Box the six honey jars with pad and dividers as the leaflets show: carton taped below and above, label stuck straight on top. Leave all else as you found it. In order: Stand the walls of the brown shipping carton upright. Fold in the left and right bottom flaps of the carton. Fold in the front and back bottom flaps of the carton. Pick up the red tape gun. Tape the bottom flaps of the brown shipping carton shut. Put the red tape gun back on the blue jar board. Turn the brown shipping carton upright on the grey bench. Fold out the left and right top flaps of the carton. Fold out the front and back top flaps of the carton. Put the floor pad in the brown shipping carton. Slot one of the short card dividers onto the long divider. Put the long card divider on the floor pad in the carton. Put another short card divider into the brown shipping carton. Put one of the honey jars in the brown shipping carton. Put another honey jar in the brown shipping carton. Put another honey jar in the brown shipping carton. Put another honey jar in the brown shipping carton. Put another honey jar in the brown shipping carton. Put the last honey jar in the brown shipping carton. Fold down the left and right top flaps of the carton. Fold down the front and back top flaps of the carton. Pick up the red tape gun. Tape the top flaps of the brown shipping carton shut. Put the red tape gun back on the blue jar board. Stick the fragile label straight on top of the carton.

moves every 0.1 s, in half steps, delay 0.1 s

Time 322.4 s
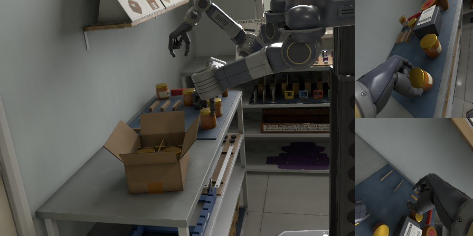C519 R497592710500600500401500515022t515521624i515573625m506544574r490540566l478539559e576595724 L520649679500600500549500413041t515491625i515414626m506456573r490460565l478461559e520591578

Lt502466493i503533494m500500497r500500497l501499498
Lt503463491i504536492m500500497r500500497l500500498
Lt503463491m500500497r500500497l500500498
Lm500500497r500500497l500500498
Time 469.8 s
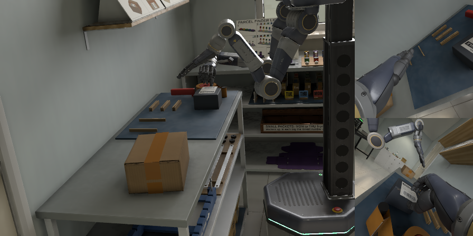C519 R530646770485576437481435426034t515523624i521571625m504572625r488572621l472574609e611639802 L520617690500600500597500475030t555396574i527356597m505347602r483355597l460377585e585630679

R497502476
R497500479
R499498487
hold
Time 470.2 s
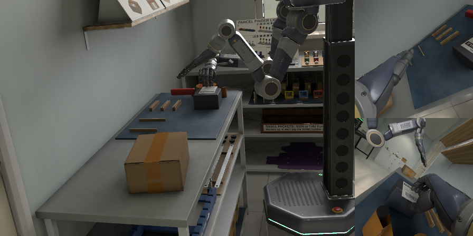C519 R529647765485577437481436426034t515523624i521571625m504572625r488572621l472574609e611639801 L520617690500600500597500475030t555396574i527356597m505347602r483355597l460377585e585630679

hold
Rt500504500i500497500m500496500r500496500l500496500
Ri500496500r500495500l500495500
Rt500504500m500495500r500495500l500495500
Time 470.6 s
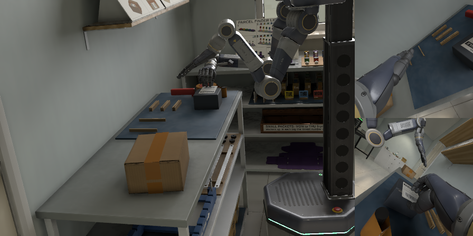C519 R529647764485577437481436426032t515524624i521571625m504571625r488571621l472573609e611639801 L520617690500600500597500475030t555396574i527356597m505347602r483355597l460377585e585630679

Rt500504500i500496500m500495500r500495500l500495500
Rt500504500m500495500r500495500l500495500
Rt499504500i500496500m500495500r500495500l500495500
Rt499504500i500496500m500495500r500495500l500494500
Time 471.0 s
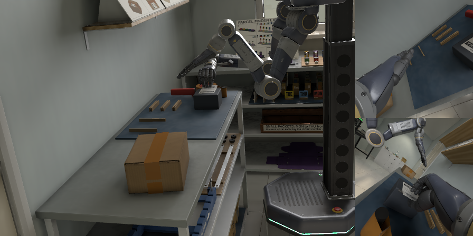C519 R529647764485576437481436426021t516529624i521566625m504564625r488564621l472566609e611639801 L520617690500600500597500475030t555396574i527356597m505347602r483355597l460377585e585630679

Rt500504500m500495500r500495500l500494500
Rt500504500i500496500m500495500r500495500l500494500
Rt500499500i500496500m500495500r500495500l500494500
Rt500499500i500496500m500495500r500495500l500495500
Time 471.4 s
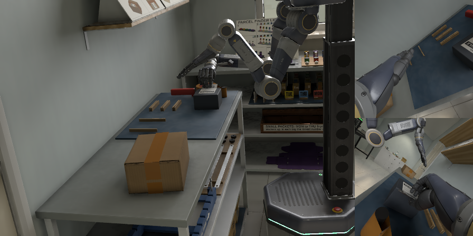C519 R529647764485577437481436426012t515533625i521561625m504558625r488557622l472558609e611639801 L520617690500600500597500475030t555396574i527356597m505347602r483355597l460377585e585630679

Ri500496500m500495500r500495500
Ri500496500m500500499
Ri500496500m500501499
Ri500496500
